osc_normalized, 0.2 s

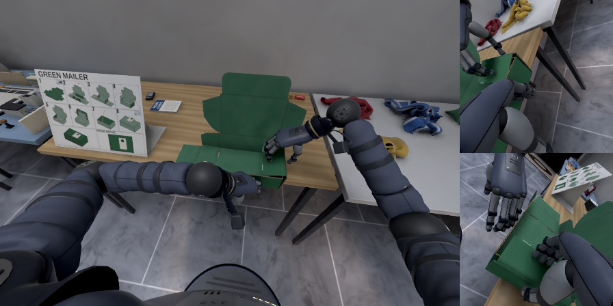R 503 -108 863, 0 6 -100, 1 100 6, 51, tips 15 13 124, 21 80 125, 4 78 125, -13 81 122, -28 82 110. L 357 -1 813, -1 0 -100, -64 77 0, 96, tips 15 12 123, 21 -106 124, 4 -106 125, -12 -107 121, -27 -104 102. Base. Head 8 49. Camera 127 11 1301, 65 9 -75, 14 -99 0

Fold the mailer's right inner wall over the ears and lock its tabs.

[0.000, 0.000, 0.000, 0.000, 0.000, 0.000, -0.06, 0.000, 0.000, 0.000, 0.000, 0.000, 0.000, 0.000, 0.007, 0.000, 0.000, 0.000, 0.000, 0.000, 0.000, 0.000, 0.007, -0.001, 0.005, 0.000, 0.000, 0.000, -1.00, 0.000, 0.000, 0.000, 0.000, 0.000, 0.000, 0.000, 0.000, 0.000, 0.000, 0.000, 0.000, 0.000, 0.000, 0.000, 0.000, 0.000, 0.000, 0.000, 0.000]
